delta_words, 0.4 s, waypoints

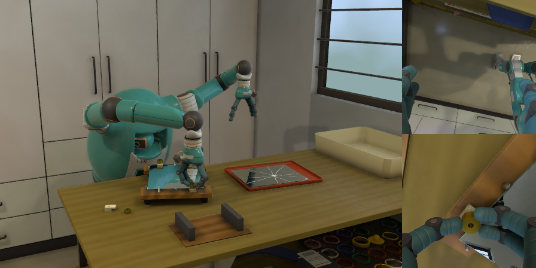R -29 576 1460, 0 100 -1, -73 1 68, 15, tips 0 -16 129, 12 14 130, -12 18 130. L 203 469 2120, 0 100 1, -79 0 -61, 126, tips 0 75 145, 12 -74 147, -12 -74 147. Base. Camera 640, 0 26 97, 100 0 0

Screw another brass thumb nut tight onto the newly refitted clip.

R right 2 up 1 away 2 cw 52 tipright 1 close 14t500508496i500494497m500492497 L right 0 B500500500
